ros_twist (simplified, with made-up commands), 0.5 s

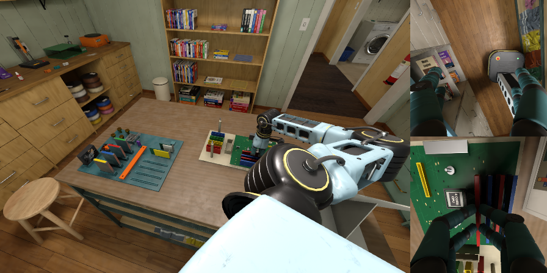R 177 -616 69, 2 -6 -100, -32 94 -7, 0, tips 19 -9 129, 19 6 130, -19 7 130, -19 -9 130. L 299 357 232, 0 0 -100, 0 -100 0, 112, tips 19 66 131, 19 -66 131, -19 -66 131, -19 66 131. Base. Head -55 44. Camera 98 -68 659, 41 -59 -70, -82 -57 0

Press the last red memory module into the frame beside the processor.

right_twist: {linear: {x: 0.001, y: 0.000, z: -0.021}, angular: {x: 0.00, y: 0.00, z: 0.00}}
right_gripper: {position: 0.000}
right_thumb: {thumb_x: 0.000, thumb_y: 0.000, thumb_z: 0.000}
right_index: {index_x: 0.000, index_y: 0.000, index_z: 0.000}
right_middle: {middle_x: 0.000, middle_y: 0.000, middle_z: 0.000}
right_ring: {ring_x: 0.000, ring_y: 0.000, ring_z: 0.000}
left_twist: {linear: {x: 0.000, y: 0.000, z: 0.000}, angular: {x: 0.00, y: 0.00, z: 0.00}}
left_gripper: {position: 0.112}
left_thumb: {thumb_x: 0.000, thumb_y: 0.000, thumb_z: 0.000}
left_index: {index_x: 0.000, index_y: 0.000, index_z: 0.000}
left_middle: {middle_x: 0.000, middle_y: 0.000, middle_z: 0.000}
left_ring: {ring_x: 0.000, ring_y: 0.000, ring_z: 0.000}
cmd_vel: {linear: {x: 0.000, y: 0.000}, angular: {z: 0.000}}
head: {pan: 0.00, tilt: 0.00}
